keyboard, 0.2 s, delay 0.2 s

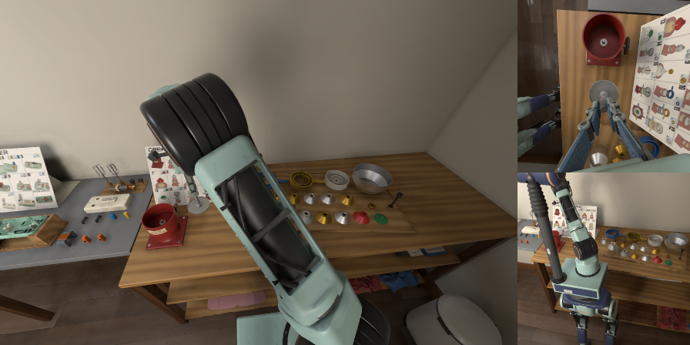R -243 514 474, 1 100 -1, -43 1 90, 15. Base. Camera 761, 0 67 74, 100 0 0

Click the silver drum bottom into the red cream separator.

> a47 r6 s8 x15
